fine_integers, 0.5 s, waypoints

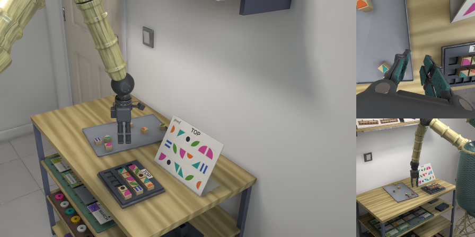R 650 -320 80, 0 0 -100, -87 -49 0, 34. Base. Camera -412 -933 825, 83 30 -47, 36 -93 4
64985,-32018,7981,-27099,15841,-7,3403,0,0,0

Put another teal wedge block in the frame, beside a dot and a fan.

77730,-25925,8022,-30622,6883,-101,3405,5,1,1
